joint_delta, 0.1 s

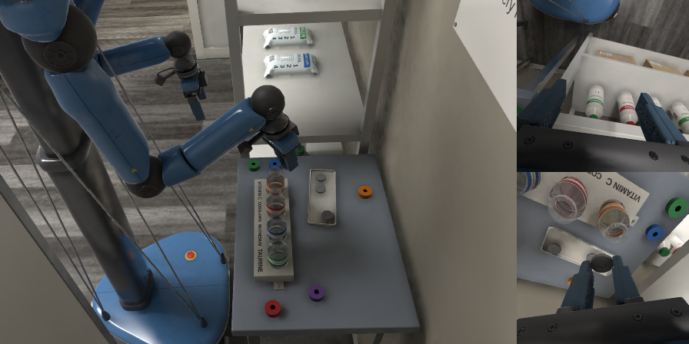R joints -15 4 117 5 -107 -17, 467 -96 151, 21 14 -97, -56 83 0, 28. L joints 7 -41 140 1 -91 -7, 222 229 93, 15 0 -99, 0 100 0, 94. Torso joints 833. Base. Camera 390 -888 962, 0 68 -73, 100 -5 -4

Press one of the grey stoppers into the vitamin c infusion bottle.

R467463529479513574473 L499501500500499501500 B500500500
